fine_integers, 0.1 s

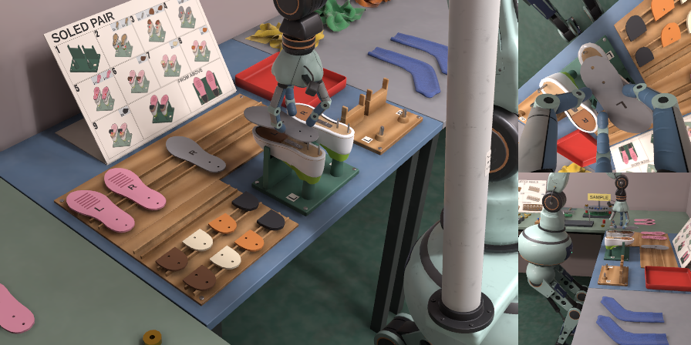R 350 4 164, 0 0 -100, 90 43 0, 48, tips 0 -30 146, 33 19 147, -26 11 145. Base. Camera -300 861 849, 52 -60 -61, -75 -66 1
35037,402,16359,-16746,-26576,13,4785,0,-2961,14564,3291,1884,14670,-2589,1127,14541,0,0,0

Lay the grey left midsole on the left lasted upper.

34063,440,16159,-16657,-26692,-98,3286,0,-2740,14507,2254,1284,14410,-2059,1204,14431,-24,-12,-1
